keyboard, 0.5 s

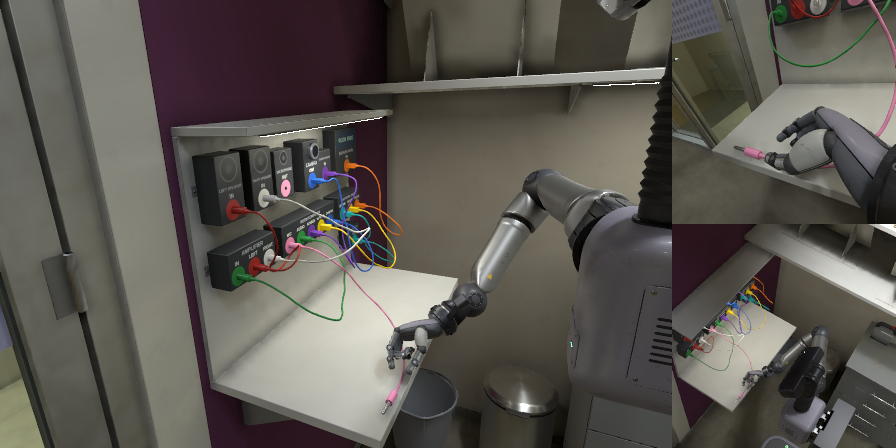R 106 493 659, -38 54 -75, -89 -1 45, 11, tips 12 23 105, 13 56 105, 5 37 62, -8 34 55. Base. Camera 534, -1 30 96, 100 4 0

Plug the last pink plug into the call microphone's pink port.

> a13 f24 s19 i1 e1 x11 thumb 2 8 -2 index 1 -10 -2 middle 0 0 -3 ring 0 0 -3
